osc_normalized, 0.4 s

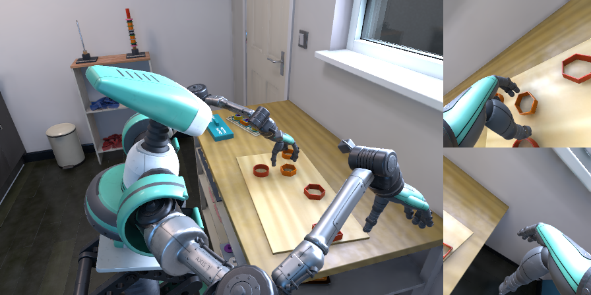R 591 -349 193, 0 0 -100, 100 -1 0, 96, tips 15 -12 123, 21 106 124, 4 106 125, -13 107 122, -28 104 102. L 563 137 73, 0 0 -100, -99 -14 0, 71, tips 15 -4 125, 24 -90 125, 6 -90 126, -10 -41 65, -21 -39 59. Base. Camera 115 -746 696, 20 84 -50, 97 -25 -5

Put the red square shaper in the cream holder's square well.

[0.000, 0.000, 0.000, 0.000, 0.000, 0.000, -1.00, 0.000, 0.000, 0.000, 0.000, 0.000, 0.000, 0.000, 0.000, 0.000, 0.000, 0.000, 0.000, 0.000, 0.000, 0.000, -0.020, -0.572, -0.003, 0.000, 0.003, -0.054, -0.48, 0.000, 0.000, 0.000, 0.000, 0.000, 0.000, 0.000, 0.000, 0.000, 0.000, 0.000, 0.000, 0.000, 0.000, 0.000, 0.000, 0.000, 0.000]
